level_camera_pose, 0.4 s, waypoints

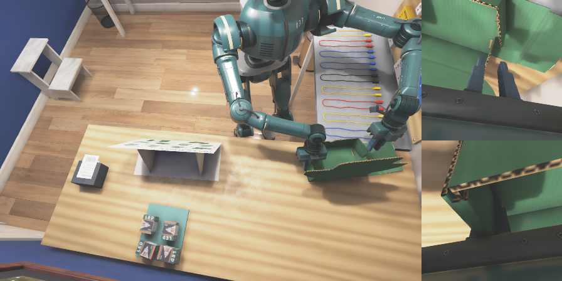R 322 1012 297, 3 93 -36, 100 0 7, 10. L 561 911 343, -10 93 -35, 99 14 7, 21. Base. Camera 1035, -10 91 40, 99 11 0
R581753324503593464600500507010 L640728336490593465599514507021 B500500500

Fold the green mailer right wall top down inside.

R569753325503593463600500507000 L631728337482594471598520506000
